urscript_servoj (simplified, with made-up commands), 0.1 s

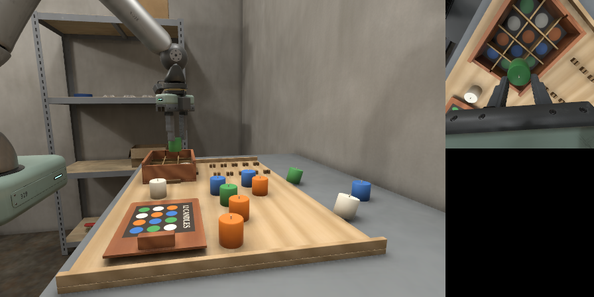R joints -44 22 -27 116 14 45 54, 454 162 934, 0 -1 -100, 71 70 0, 37. Torso joints 495. Base. Camera 472 -553 1013, 16 97 -16, 99 -17 -1
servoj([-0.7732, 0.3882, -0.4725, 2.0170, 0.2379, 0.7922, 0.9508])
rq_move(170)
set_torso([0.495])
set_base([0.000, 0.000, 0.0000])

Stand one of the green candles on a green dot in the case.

servoj([-0.8759, 0.3712, -0.4541, 2.0379, 0.2248, 0.7845, 1.0759])
rq_move(193)
